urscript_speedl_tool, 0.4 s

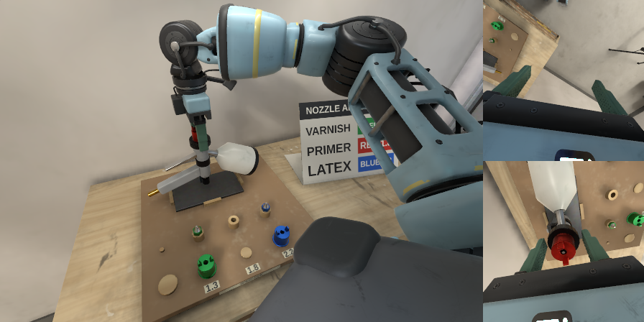R -105 257 427, 1 100 0, 39 0 -92, 63. L -312 39 -40, 0 100 0, -70 0 -71, 110. Base. Head -46 38. Camera 458, 0 61 79, 100 0 0

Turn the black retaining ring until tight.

speedl(in_tool([-0.001, 0.001, -0.019, 0.00, 0.00, 0.00]), a=5) # right
rq_move(94) # right
speedl(in_tool([0.000, 0.000, 0.000, 0.00, 0.00, 0.00]), a=5) # left
rq_move(0) # left
set_base([0.000, 0.000, 0.000])
set_head([0.00, 0.00])
